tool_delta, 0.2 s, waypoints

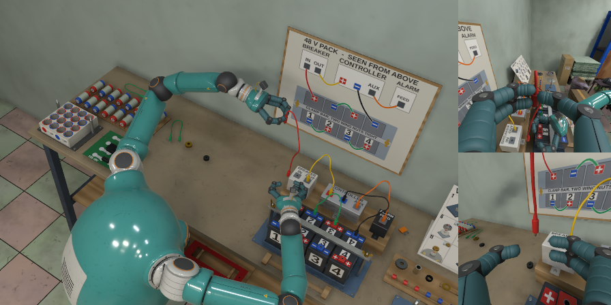R 288 1412 1180, 5 16 99, 100 1 -5, 40, tips 0 -29 130, 12 28 131, -12 28 131. L 249 1119 1214, 86 23 -45, -47 1 -88, 3, tips 0 12 131, 12 -7 131, -12 -10 132. Base. Camera 1603, 4 73 68, 100 -5 0

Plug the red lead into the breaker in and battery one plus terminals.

R516504508499500499490t500505500i500496500m500496500 L500500500500500500497t500481486i500514491m500518489 B500500500
